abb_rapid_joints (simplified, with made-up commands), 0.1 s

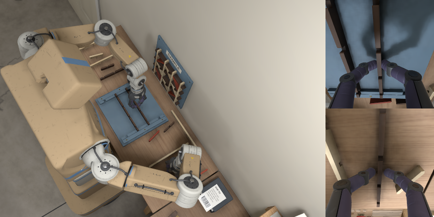R joints 91 52 -126 102 -61 1 -127, 293 -382 881, -17 1 -99, -8 -100 0, 15, tips 0 -16 146, 0 15 146. L joints 82 -4 -107 77 -63 -1 -10, 342 -6 898, -5 -17 -98, 100 -3 -5, 2, tips 0 9 145, 0 -10 146. Torso joints 600. Base. Camera -25 -498 2444, 28 25 -93, 83 -55 10
T_ROB_R: MoveAbsJ [91.1,51.8,-125.7,102.4,-61.4,1.0,-126.8], v10, fine, tool0;
T_ROB_R: g_MoveTo 14.8;
T_ROB_R: Set_thumb [0.0,-16.1,145.9];
T_ROB_R: Set_index [0.0,15.4,146.4];
T_ROB_L: MoveAbsJ [81.7,-4.3,-106.5,77.1,-63.4,-0.7,-9.8], v10, fine, tool0;
T_ROB_L: g_MoveTo 1.6;
T_ROB_L: Set_thumb [0.0,8.6,145.3];
T_ROB_L: Set_index [0.0,-9.6,145.6];
Set_torso [599.9];
Set_base [0.0,0.0,0.0];

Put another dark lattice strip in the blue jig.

T_ROB_R: MoveAbsJ [91.1,51.9,-125.7,102.4,-61.3,1.0,-126.8], v10, fine, tool0;
T_ROB_R: g_MoveTo 14.7;
T_ROB_R: Set_index [0.0,15.0,146.3];
T_ROB_L: MoveAbsJ [81.2,-3.3,-106.5,77.7,-62.4,-1.1,-10.4], v40, fine, tool0;
T_ROB_L: g_MoveTo 0.0;
T_ROB_L: Set_thumb [0.0,-10.6,135.0];
T_ROB_L: Set_index [0.0,19.4,129.3];
Set_base [0.1,-0.1,0.0];
